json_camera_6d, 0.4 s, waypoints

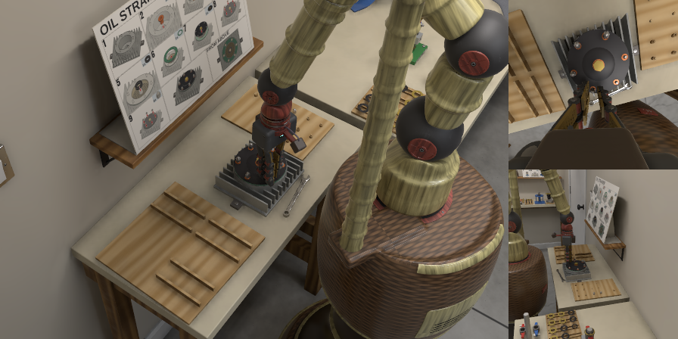R 40 7 1616, -3 64 77, 76 -49 44, 17. Camera 1329, 3 -64 -77
{"arm": {"position": [0.040, 0.007, 1.616], "rotation": [-0.653, -0.593, 0.472, 0.757, -0.487, 0.435], "gripper": 0.017}}

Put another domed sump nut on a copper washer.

{"arm": {"position": [0.040, -0.001, 1.611], "rotation": [-0.658, -0.591, 0.466, 0.752, -0.491, 0.440], "gripper": 0.017}}
